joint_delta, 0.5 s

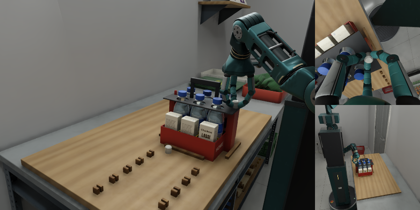R joints 109 -4 130 -25 -93 -151, -65 -259 194, -2 4 -100, 85 53 1, 13, tips 0 -13 151, 15 9 153, -13 7 151. Torso joints 830. Base. Camera 689 -18 434, -76 -56 -32, -60 80 3

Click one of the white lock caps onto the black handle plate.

R500502504500496498507t500496500i503502499m498502500 B500500500
